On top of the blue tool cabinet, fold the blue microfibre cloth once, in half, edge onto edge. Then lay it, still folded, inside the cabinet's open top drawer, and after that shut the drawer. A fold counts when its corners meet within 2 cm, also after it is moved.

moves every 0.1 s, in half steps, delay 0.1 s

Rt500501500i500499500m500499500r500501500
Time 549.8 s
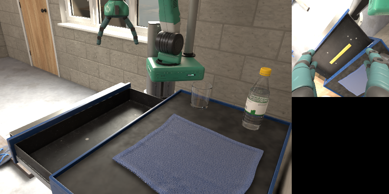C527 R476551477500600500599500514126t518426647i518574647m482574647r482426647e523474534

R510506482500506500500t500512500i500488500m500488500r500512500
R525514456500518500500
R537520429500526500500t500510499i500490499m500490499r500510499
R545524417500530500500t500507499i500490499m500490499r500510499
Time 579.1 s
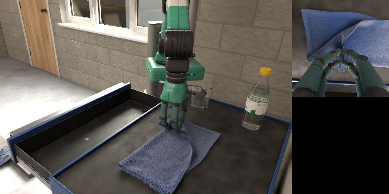C527 R527597398501600499448500414000t519496648i518508649m482510649r482491649e531512471

Rt500530481i500461471m500458471r500543470
R502500501t500532478i500458467m500454466r500546465
hold
Rm500455466
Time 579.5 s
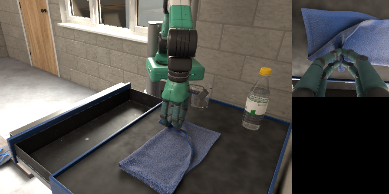C527 R527596398500600500448500414000t519498647i518507648m482509648r482492649e531512471

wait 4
R500500500500502500500
R503500503500514500500
R506500505500528500500
R508500507500536500500
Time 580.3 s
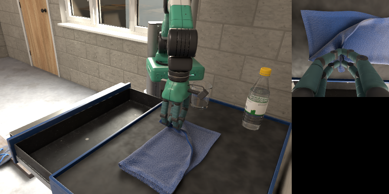C527 R527596399500600500443500418000t519498647i518507648m482509648r482492649e531512471

R508500507500538500500
R509500508500538500500
R509500508500538500500
R509498508500538500500
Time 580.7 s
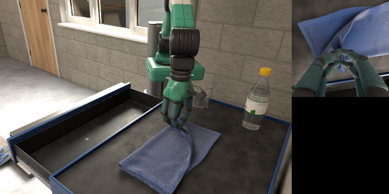C527 R529596400500600500423500436000t519498647i518507648m482509648r482492648e532510472

R506498508500538500500
R506500508500540500500
R508500507500540500500
R509500508500538500500
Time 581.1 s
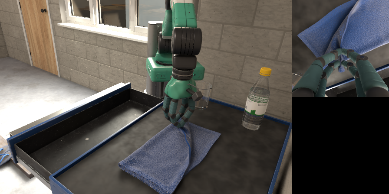C527 R531596402500600500409500459000t519498647i518507648m482509648r482492648e533509473

R510500506500538500500
R512500505500538500500
R513502500498538499500
R516502500500540500500
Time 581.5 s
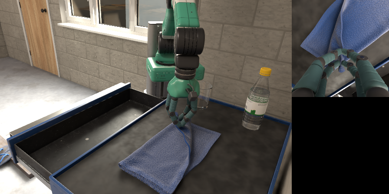C527 R533596403500600500401500485000t519498647i518507648m482509648r482492648e534508474

R514502502500540500500
R514502502500538500500
R513502500500538500500
R516502500500538500500
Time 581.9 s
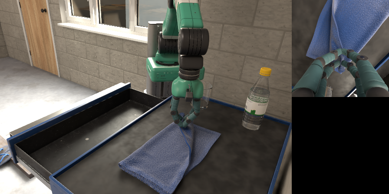C527 R536597403500600500401500513000t519498647i518507648m482509648r482492648e536508474

R516502500500540500500
R516504500500540500500
R516504500500538500500
R528510495500538500500
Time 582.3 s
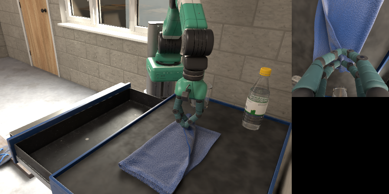C527 R539597403500600500408500540000t519498647i518507648m482509648r482492648e537508474

R540514490500538500500
R549520487500534500500
R551524486500528500500
R546524487500518500500
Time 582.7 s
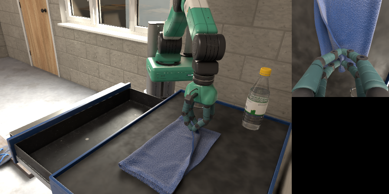C527 R547600401500600500421500561000t519498647i518507648m482509648r482493648e541510472

R540522487
R523514491
hold
hold
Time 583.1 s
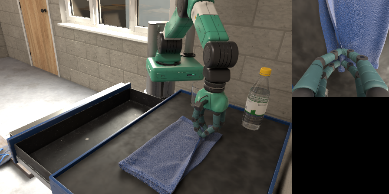C527 R554604399500600500424499565000t519498647i518507648m482509648r482493648e545515469

hold
hold
R500498500t499526482i500462472m500460471r500541470
Rt499506493i500483488m500481487r500519487
R505496494t500485499i500510497m500509497r500490497
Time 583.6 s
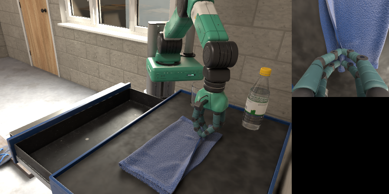C527 R554604399500600500424500565000t519498647i518507648m482509648r482492648e545515469

R512496489t500479500i500521500m500519499r500480499
R516496487t500479501m500522500r500477500
R516496487t500486501m500515501r500484501
R515496489i500506500m500505500r500494500
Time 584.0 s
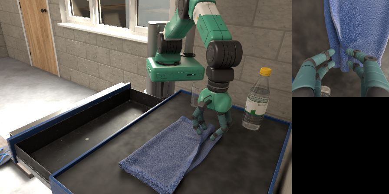C527 R556603397500600500424500565032t518476646i518525647m482526646r482474647e546516468

R513494488
R509480492498492499500m500499500r500501500
R503464497500482500500
R499456502500472500500
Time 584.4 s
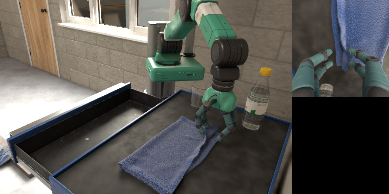C527 R558600395500600500422500563040t518472647i518528647m482529646r482471647e548518467

R496460502500466500500
R495474503500462500500
R490484505500460500500
R490490505500462500500
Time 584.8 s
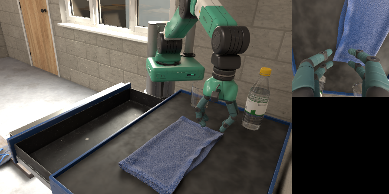C527 R557593395500600500409500542040t518472647i518528647m482528646r482472647e547516469

R493490505500462500500
R493490505500460500500
R492490506500460500500
R490490505500462500500
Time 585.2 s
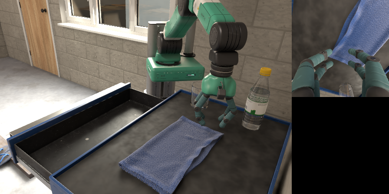C527 R556591396500600500401500515040t518472647i518528647m482528646r482472647e546514470

R490490505500462500500
R490490505500462500500
R492490506500462500500
R493490505500460500500
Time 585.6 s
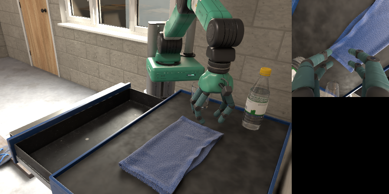C527 R554589398500600500401500487040t518472647i518528647m482528646r482472647e545512471

R493492505500460500500
R492492503502462501500
R490490505502462501500
R490490505500462500500
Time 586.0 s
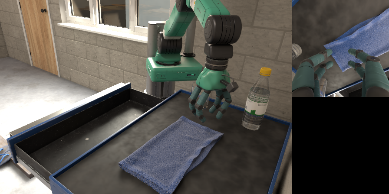C527 R552587398500600500408500461040t518472647i518528647m482528646r482472647e544510472

R492490506500460500500
R493490505500462500500
R493490505500462500500
R493490505500466500500
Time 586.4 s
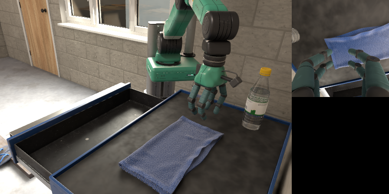C527 R551585400500600500422500437040t518472647i518528647m482528646r482472647e543509473

R493492505500470500500
R496496502500482500500
hold
hold
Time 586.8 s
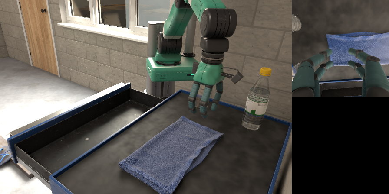C527 R549584400500600500434500425040t518472647i518528647m482528646r482472647e543507474

hold
R497522519500498500500
R496546536500496500500
R496560547500494500500
R498562546500494500500
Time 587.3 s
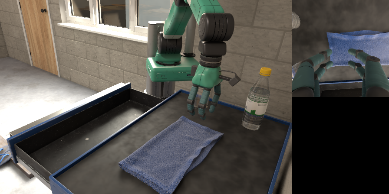C527 R549589404500600500436500424040t518472647i518528647m482528646r482472647e543505476

R501566533
R504564520
R505556510
R502544504
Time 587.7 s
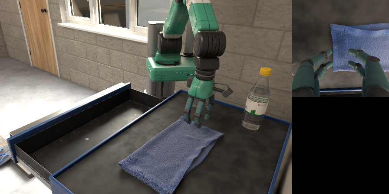C527 R549601411500600500438500422040t518472647i518528647m482528646r482472647e543504477

R502524501
R500508500
hold
hold
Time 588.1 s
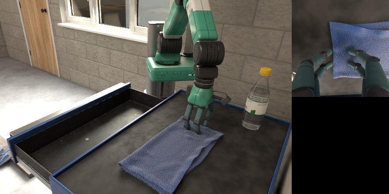C527 R549607411500600499438499422039t518472647i518528646m482528646r482472647e543506476

Rt500506500i500496500m500496501r500505500
hold
Rt500506500i500496500m500496500r500505500
Rt500506500i500496500m500495500r500505500
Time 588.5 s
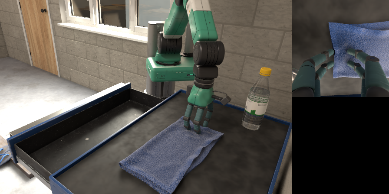C527 R549607411500600499438499422032t518477647i518526646m482526647r482476647e543505476

Rt500506500i500496500m500495500r500505500
Rt500506500i500496500m500495500r500505500
Rt500506500i500496501m500495500r500505500
Rt500506499i500496500m500495500r500505500
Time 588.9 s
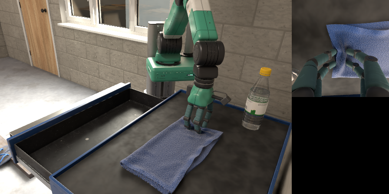C527 R549607411500600499438499422022t518484647i518522646m482522646r482481647e543505476

Rt500506500i500495500m500495500r500505500
Rt500506500i500495500m500495500r500505500
Rt500505500i500495500m500495500r500505500
Rt500506499i500495500m500495500r500505500
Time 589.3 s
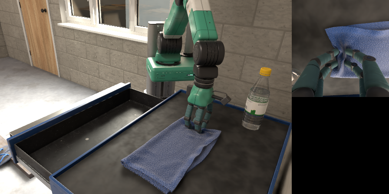C527 R549607411500600499438499422013t518490647i518519647m482518647r482486647e543505476

Rt500507499i500494500m500495500r500506500
Ri500494500m500494500r500506500
Rt500506499i500493499r500506499
Rt500505500i500498499m500493499r500507499
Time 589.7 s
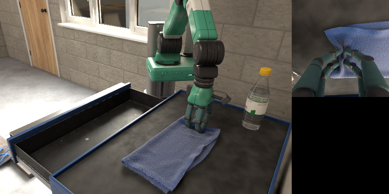C527 R549607411500600499438499422006t518495647i518518648m482515648r482491648e543505476

Rt500501500m500497499r500508499
hold
Rt500507497i500489497m500489496r500511495
Rt500519490i500473488m500472487r500525485
Rt500528482i500460477m500459475r500538472
Rt500529479i500457472m500457471r500541468
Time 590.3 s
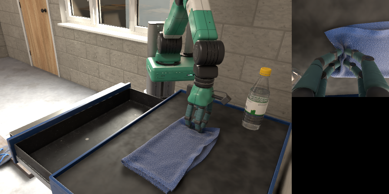C527 R549607411500600499438499422003t518498647i518517647m482514647r482494648e543505476

hold
Rt500528480
R495494496
R491472489
R484446481
R480426475
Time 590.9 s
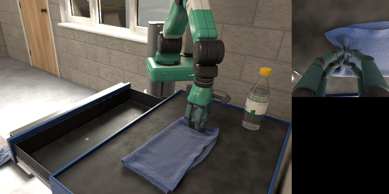C527 R549605410500600500438500422001t518499646i518517647m482513647r482495647e543505476

R478418473
R478418470
R481418473
R481418476
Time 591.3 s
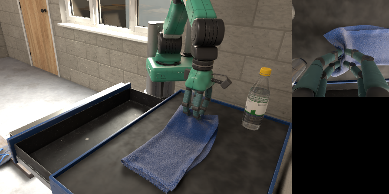C527 R544589405500600500438500422001t518499646i518517647m482513647r482495647e540504477

R481416479
R483414480
R487420481
R489432482
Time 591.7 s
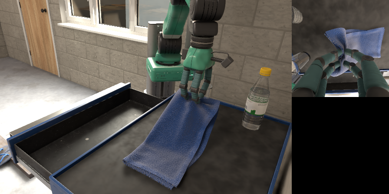C527 R541572400500600500438500422001t518499646i518517647m482513647r482495647e538505476

R491454487
R494478495
hold
hold
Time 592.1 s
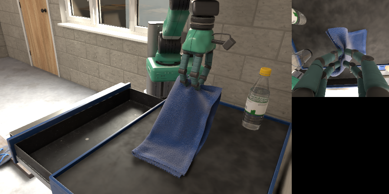C527 R539561398500600500438500422001t518499646i518517647m482513647r482495647e537509473

hold
hold
hold
hold
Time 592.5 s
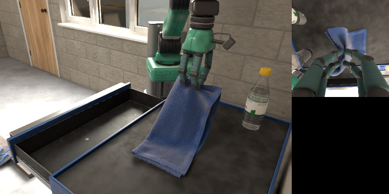C527 R539561398500600500438500422001t518499646i518517647m482513647r482495647e537509473

hold
hold
hold
hold
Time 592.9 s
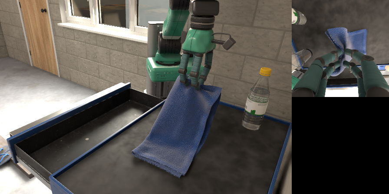C527 R539561398500600500438500422001t518499646i518517647m482513647r482495647e537509473

hold
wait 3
R487470502493498502500
R475436505486498504500
R464408511482500506500
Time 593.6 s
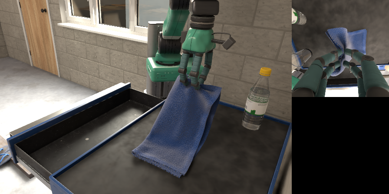C527 R538560398499600498438498422001t518499646i518517647m482513647r482495647e537508474

R460400513481500507500
R449404514481500507500
R436416522483498507500i500457473r500540469
R417446532
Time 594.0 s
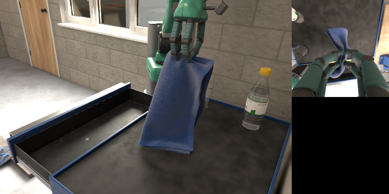C527 R530541400495599485438485423001t518499646i518517647m482513647r482495647e534499482

R404474541499500504500
R397492543500500506500
R394494546500500506500
R393492548502500504500
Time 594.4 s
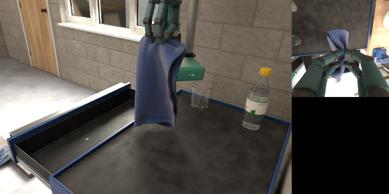C527 R511533407492598482440481423001t518499646i518517647m482513647r482495647e527492491

R394494546502500504500
R395496545503500505500
R395496545
R393502535500500506500
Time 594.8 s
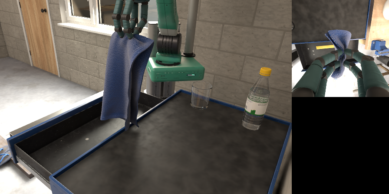C527 R490532417490598483440480422001t518500646i518517647m482513647r482495647e519489498

R391514519498500506500
R392528499496500507500
R397540485493500508500
R399546476492500506500
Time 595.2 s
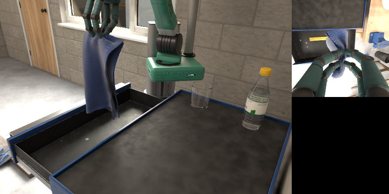C527 R467534422486597482441477423001t518500646i518517647m482513647r482495647e510490499

R402546476492500506500
R406548474492500506500
R416554472493500508500
R430560468495500506500
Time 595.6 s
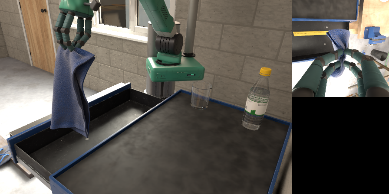C527 R447544417483596477442471424001t518500646i518517647m482513647r482495647e499499493

R447566470496500505500
R466570481
R487570497
R511564520500500500500
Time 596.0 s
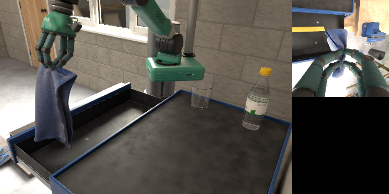C527 R435558411480595475443468425001t518500646i518517647m482513647r482495647e492507488

R527558539503500497500
R536554550504500495500
R538556551505500497500
R538558551505500497500
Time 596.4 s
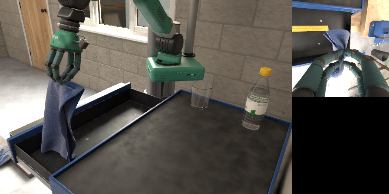C527 R439570418482595476442470424001t518500646i518517647m482513647r482495647e495501493

R541560551507500495500
R539560552507500495500
R541562554507500495500
R541562554508500494500
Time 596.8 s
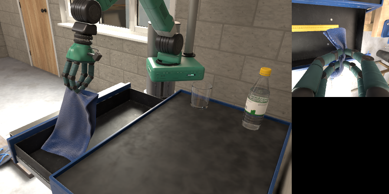C527 R447582428484597480441474423001t518500646i518517647m482513647r482495647e499495498

R539562552508500494500
R539564550508500494500
R539564550508500494500
R538564551508500494500
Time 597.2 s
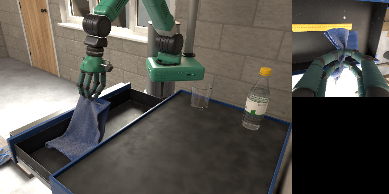C527 R456595439488598485440481422001t518500646i518517647m482513647r482495647e500493500

R538564551508500494500
R538564551508500494500
R539564550508500494500
R536562547507500495500
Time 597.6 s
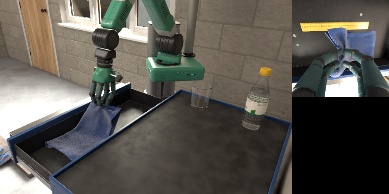C527 R464609450492599490439488421001t518499646i518517647m482513647r482495647e500494500

R535558546507500495500
R532556543507500495500
R531556540507500495500
R531556540507500495500
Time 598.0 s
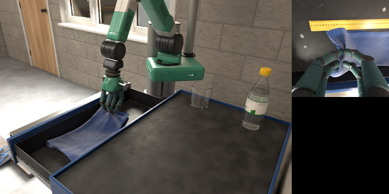C527 R471621459496600495439493421001t518499646i518517647m482513647r482495647e499496497

R531556540507498495500
R528550538504498495500
R524542531504500495500
R513526519
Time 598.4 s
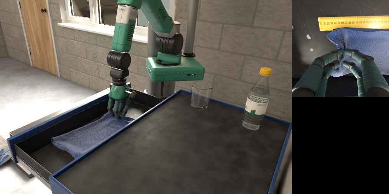C527 R477632467499600499439498420001t518499646i518517647m482513647r482495647e496500493

R505510507
hold
hold
hold
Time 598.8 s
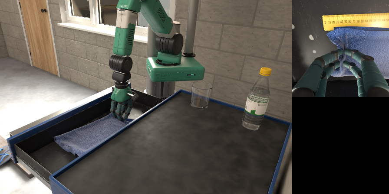C527 R479635470500600500439500421001t518499646i518517647m482513647r482495647e495502492

R500498500t500524484i500461477m500462476r500535474
Rt500505494i500478490m500480490r500515489
R500496500t500483500i500501498m500504498r500489498
R500496500t500476501i500510500m500513500r500480500
R500496500t500477501i500514501m500517501r500479500
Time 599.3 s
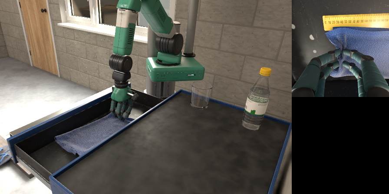C527 R479635470500600500439500421009t518489645i518514645m482513645r482489645e495502492

R500496500t500487501i500511502r500485501
R500496500t500497500i500504501m500505501r500495500
R500492500m500500501
R500474500t500503499i500496499m500496499r500504499
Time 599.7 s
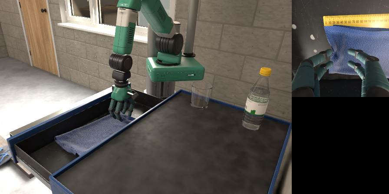C527 R479634470500600500439500421038t518472647i518527647m482528647r482472646e495501493

R496450499t500507498i500490497m500490497r500510498
R484426494497500495500t500501500i500501500m500499500r500501501
R465414488491500487500i500503501m500503501r500498501
R443416483484500478500t500497501
